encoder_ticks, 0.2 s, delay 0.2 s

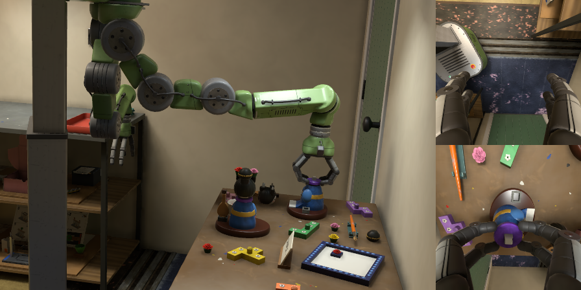R joints 11 34 43 20 140 121 -33, 650 -297 889, -2 1 -100, -94 34 2, 30, tips 18 -24 130, 18 23 130, -18 22 130, -18 -23 130. L joints 72 -29 34 103 51 -136 -136, 174 461 774, 0 0 -100, 42 91 0, 126, tips 18 74 147, 18 -74 147, -18 -74 147, -18 74 147. Torso joints 698. Base. Camera -90 -1779 1385, 27 93 -23, 96 -27 6
2178,2435,2537,2276,3638,3423,1675,30,18,-24,130,18,23,130,-18,22,130,-18,-23,130,2866,1713,2432,3222,2633,501,506,126,18,74,147,18,-74,147,-18,-74,147,-18,74,147,698,0,0,2048

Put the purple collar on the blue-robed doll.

2179,2438,2525,2278,3646,3416,1679,28,18,-23,129,18,20,129,-18,20,130,-18,-20,129,2866,1713,2432,3222,2633,501,506,126,18,74,147,18,-74,147,-18,-74,147,-18,74,147,698,0,0,2048
